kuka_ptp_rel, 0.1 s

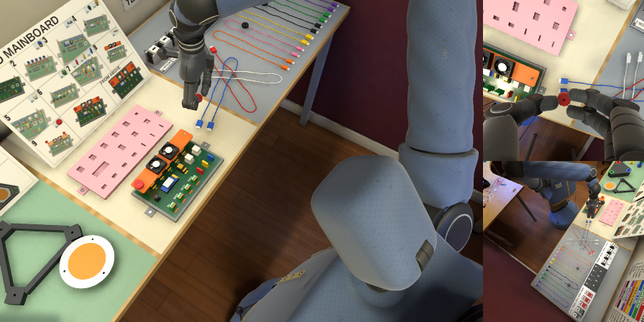R joints 143 19 -124 111 -60 41 -135, 666 -33 868, 1 0 -100, 68 -73 1, 13, tips 0 -19 159, 15 16 161, -15 16 161. Torso joints 320. Base. Camera 72 258 1618, 41 -31 -85, -57 -82 3

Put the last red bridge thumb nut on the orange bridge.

PTP_REL {A1 0.06, A2 -1.33, A3 0.20, A4 0.61, A5 1.85, A6 -0.20, A7 -6.70}
GRIP(0.0)
